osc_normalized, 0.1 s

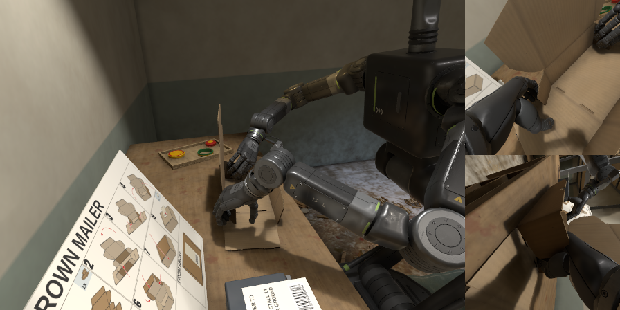R 521 -148 817, 66 2 -75, 3 100 6, 0, tips 14 44 122, 17 56 126, 5 54 125, -12 51 122, -28 51 109. L 539 123 832, -8 -21 -97, -89 45 -3, 52, tips 15 -13 124, 21 -81 125, 4 -80 125, -13 -81 122, -27 -83 109. Base. Camera 595 757 1277, -7 -92 -39, -99 10 -6

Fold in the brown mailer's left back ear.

[0.000, 0.000, 0.000, 0.000, 0.000, 0.000, 1.00, 0.000, 0.000, 0.000, 0.000, 0.000, 0.000, 0.000, 0.000, 0.000, 0.000, 0.000, 0.000, 0.000, 0.000, 0.000, -0.053, -0.102, -0.003, -0.009, -0.056, 0.101, -0.09, 0.000, 0.000, 0.000, 0.000, 0.000, 0.000, 0.000, 0.000, 0.000, 0.000, 0.000, 0.000, 0.000, 0.000, 0.000, 0.000, 0.000, 0.000]
